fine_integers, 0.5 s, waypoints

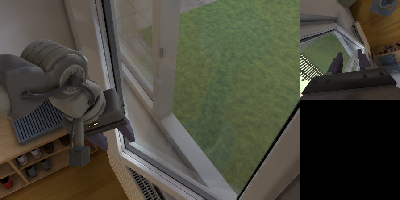R 447 -237 1586, 17 -23 -96, -40 87 -28, 46. Camera 182 -381 2068, 60 17 -78, 26 -97 -1
44651,-23694,158631,-6573,29217,-4019,4600

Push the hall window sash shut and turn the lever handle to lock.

53610,-15896,149246,-13414,24062,-8134,4600
